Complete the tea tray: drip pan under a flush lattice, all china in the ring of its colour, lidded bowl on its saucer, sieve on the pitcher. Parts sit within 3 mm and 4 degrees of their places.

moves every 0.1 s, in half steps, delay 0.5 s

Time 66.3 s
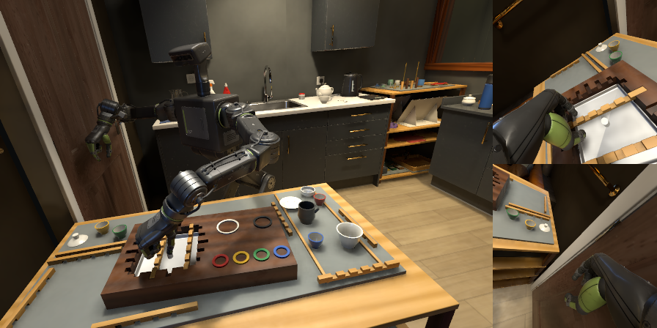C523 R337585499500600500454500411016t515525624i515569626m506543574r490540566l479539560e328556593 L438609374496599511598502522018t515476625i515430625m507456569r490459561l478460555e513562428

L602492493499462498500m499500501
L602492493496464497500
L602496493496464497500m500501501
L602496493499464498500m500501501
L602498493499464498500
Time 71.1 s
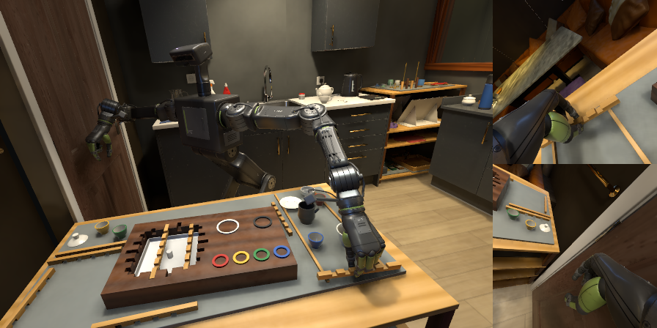C523 R338585499500600500454500411016t515525624i515569626m506543574r490540566l479539560e327556593 L560622364499600500481500598000t515464625i517441626m506456570r490460562l479461556e556550460

L408466522506536499500
L403472522506538499500m500499499r499499499l500499499
L401478521506538499500
L399482522506538499500
L400488524506538499500
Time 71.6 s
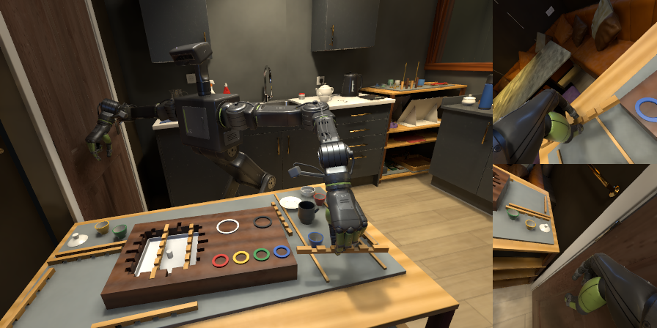C523 R338585499500600500454500411016t515525624i515569626m506543574r490540566l479539560e328556593 L546606367499600503500497600000t515464625i516441626m506456566r491459558l479460553e559548464

L400490524505538497500
L400492524505538497500
L400494524505538497500
L400496524504538496500
L400498524504538496500
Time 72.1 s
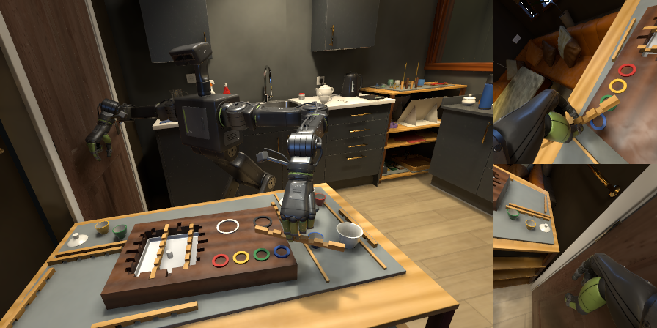C523 R338585499500600500454500411016t515525624i515569626m506543574r490540566l479539560e327556593 L519600373503600508536492593000t515464625i516441626m506455564r490458557l478459552e557549461

L400500524504538496500
L401504525504538496500
L401504525503538496500
L400506524503538496500e444510456
L400510524502538495500t502491497r500499500
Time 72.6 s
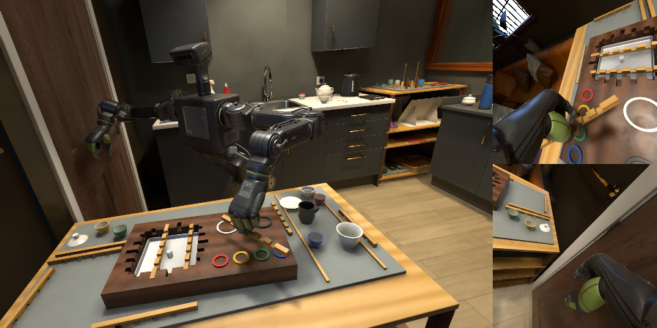C523 R338585499500600500454500411016t515525624i515569626m506543574r490540566l479539560e327556593 L492599379511599510567486573000t515464625i516441626m506455564r490458557l478459552e550552452

L403512525502538495500
L405518525502536495500
L415522523500532496500
L429524520500528496500
L454524514499518498500
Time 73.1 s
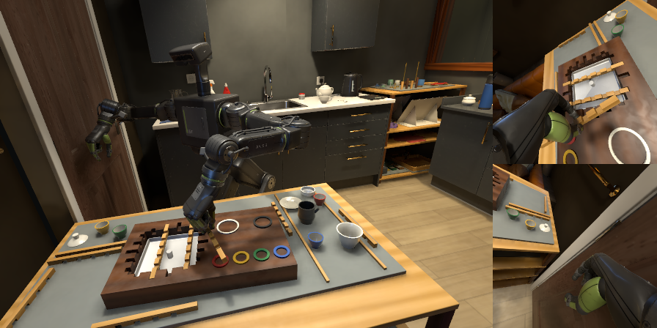C523 R338585499500600500454500411016t515525624i515569626m506543574r490540566l479539560e327556593 L467601385517598508586481547000t515464625i516441626m506455564r490458557l478459552e537556439

L475522508500510500500
L493512504
hold
hold
hold
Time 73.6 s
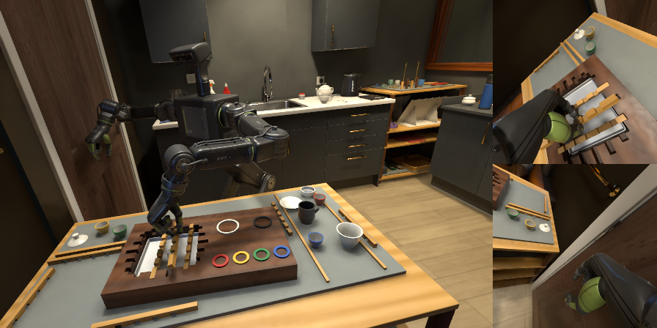C523 R337585499500600500454500411016t515525624i515569626m506543574r490540566l479539560e327556593 L441607390525597502596475515000t516464625i516441626m506455564r490458557l478459552e518560430

hold
hold
hold
L504498503
hold
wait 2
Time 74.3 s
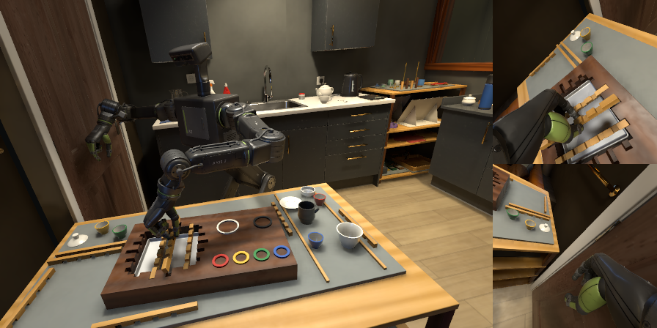C523 R337585499500600500454500411016t515525624i515569626m506543574r490540566l479539560e328556593 L439610391525597501596475512000t516464625i516441626m506455564r490458557l478459552e515561429

L501500502498500501500
L503504501496500502500
L504508503495498503500
L502508504493498504500
L504508503
L502508504
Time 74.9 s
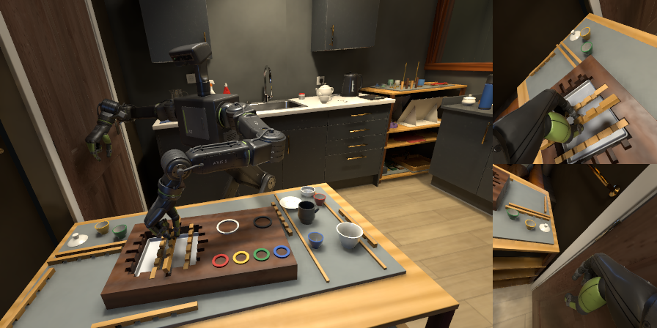C523 R337585499500600500454500411016t515525624i515569626m506543574r490540566l479539560e328556593 L440610391525597501596475512000t516464625i516441626m506455564r490458557l478459552e515561429

L500506504503500501500
L500502504
L497500504503500501500
L495500503501500502500
L501502502500500513500
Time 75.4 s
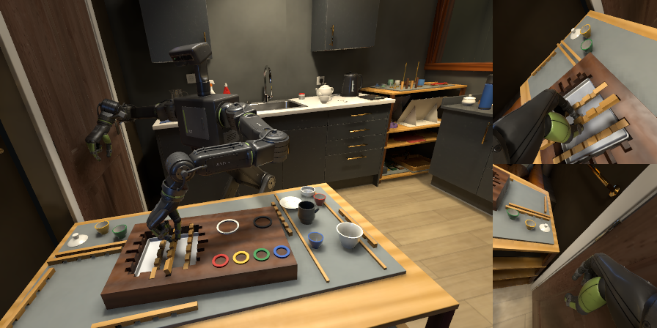C523 R338585499500600500454500411016t515525624i515569626m506543574r490540566l479539560e328556593 L440612391523597497596478514000t516464625i516441626m506455564r490458557l478459552e518562430

L507504501497500526500
L512506501496500531500
L513506503496502531500
L510506502497500521500
L504508500498500510500
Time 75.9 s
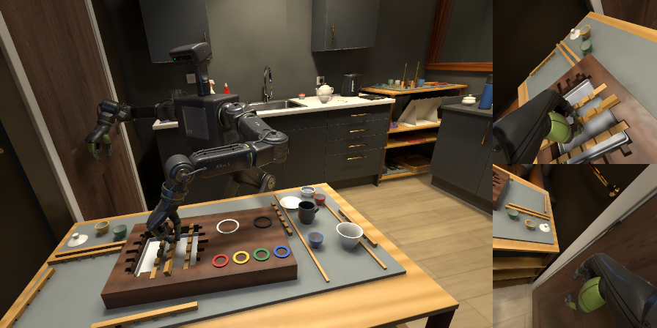C523 R337585499500600500454500411016t515525624i515569626m506543574r490540566l479539560e328556593 L439614392521598499597480514001t516464625i516442626m506455564r490458557l478459552e517563430

L501506502499500503500
L501502502
hold
hold
L501496502t502492498i501508497
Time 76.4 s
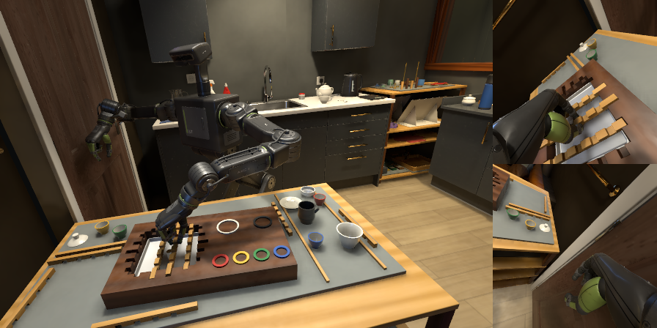C523 R338585499500600500454500411016t515525624i515569626m506543574r490540566l479539560e328556593 L441616392497600496599504514000t516464624i516441626m506455564r490458557l478459552e529564435

L501494502t501497499i500504499
Lt500501500i500499500
L501494502t500502500i500497500
L501482502t500504500i500495500
L501462502t500509500i499492500m500501503r500500502l500501502e501482497
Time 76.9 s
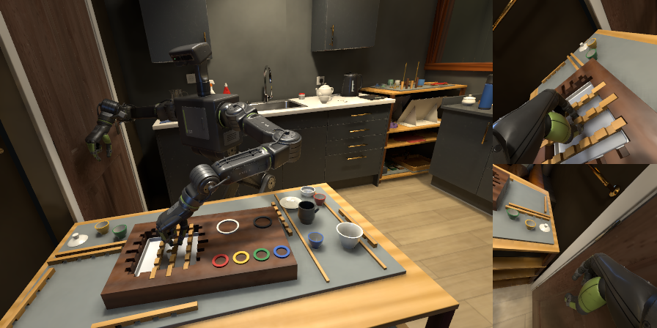C523 R338585499500600500454500411016t515525624i515569626m506543574r490540566l479539560e327556593 L441617391496600496599504514000t516464624i516441626m506455564r490458557l478459552e529565436

L501436502t499507500i499494500m500501505l500502503
L501414502m500499504r500502506l500501502
L499408503m500499504l501502503
L501412502i500501500m500499503r500500503l501502503
L501432502r500500502
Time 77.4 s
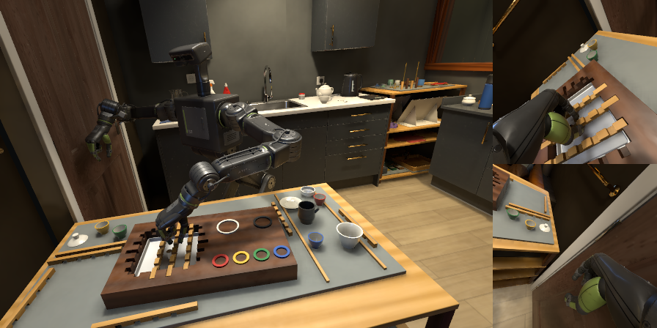C523 R338585499500600500454500411016t515525624i515569626m506543574r490540566l479539560e327556593 L441614391496600496599504514006t516467625i516437626m506455564r490458557l478459552e529564436

L500456500m500500502r500500502l500500502
L501478502
Lr500500502
L501498502m500500501l500499501
hold
